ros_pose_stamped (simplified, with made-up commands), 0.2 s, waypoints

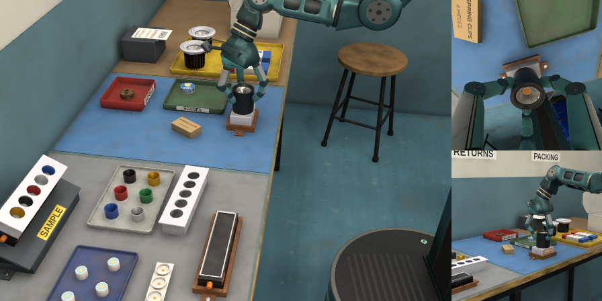R 553 -77 87, -8 -6 -99, -81 -58 10, 49, tips 0 -32 151, 29 17 151, -28 16 151. Base. Camera 574 1067 736, 2 -81 -59, -100 -2 0
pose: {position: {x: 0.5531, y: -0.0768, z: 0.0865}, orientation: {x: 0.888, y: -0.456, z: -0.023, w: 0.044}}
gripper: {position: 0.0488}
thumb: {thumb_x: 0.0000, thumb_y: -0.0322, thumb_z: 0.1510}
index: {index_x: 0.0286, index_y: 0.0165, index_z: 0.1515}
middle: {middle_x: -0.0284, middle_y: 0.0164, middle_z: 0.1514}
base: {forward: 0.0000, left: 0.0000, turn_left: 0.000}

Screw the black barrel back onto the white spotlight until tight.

pose: {position: {x: 0.5527, y: -0.0763, z: 0.0870}, orientation: {x: 0.888, y: -0.458, z: -0.023, w: 0.045}}
gripper: {position: 0.0622}
thumb: {thumb_x: 0.0000, thumb_y: -0.0397, thumb_z: 0.1525}
index: {index_x: 0.0341, index_y: 0.0195, index_z: 0.1522}
middle: {middle_x: -0.0340, middle_y: 0.0195, middle_z: 0.1522}
